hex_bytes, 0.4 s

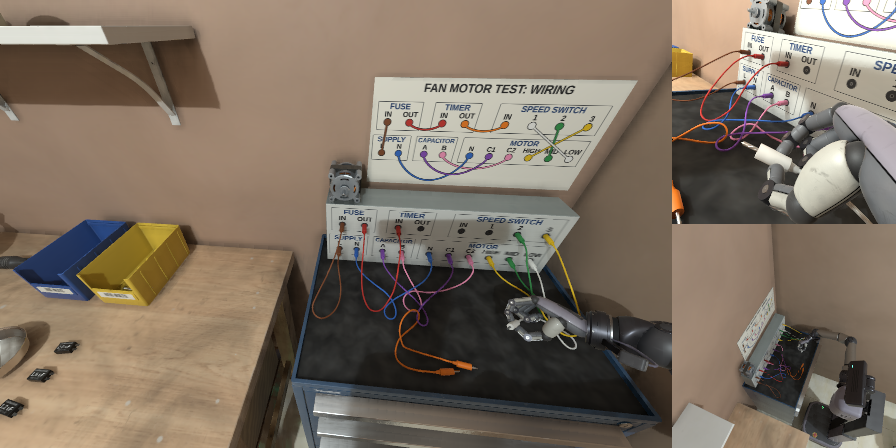R 352 480 284, -72 70 1, -29 -31 90, 2, tips 14 28 90, 17 48 92, 5 38 53, -8 36 47. Base. Head 6 38. Camera 1530, 0 61 79, 100 0 0

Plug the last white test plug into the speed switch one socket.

8518FE6FC836847B84FFF7FB8347E68047C27D980080080080080C801800800800800800
